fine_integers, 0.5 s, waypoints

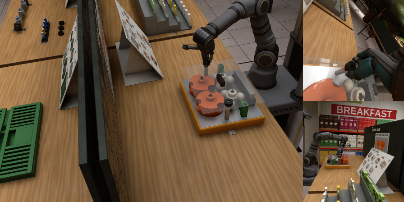R 367 39 139, 0 0 -100, -60 -80 0, 24, tips 13 22 104, 18 60 106, 3 57 105. Base. Camera 756 1114 949, -9 -74 -67, -98 19 -8
36713,3905,13872,-29809,9893,-58,2350,1289,2226,10440,1754,5953,10597,298,5719,10521,0,0,0

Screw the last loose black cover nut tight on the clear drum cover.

36823,3928,13900,-29861,9786,-39,874,1531,3136,10212,1721,4960,10346,333,5188,10350,-8,-21,1
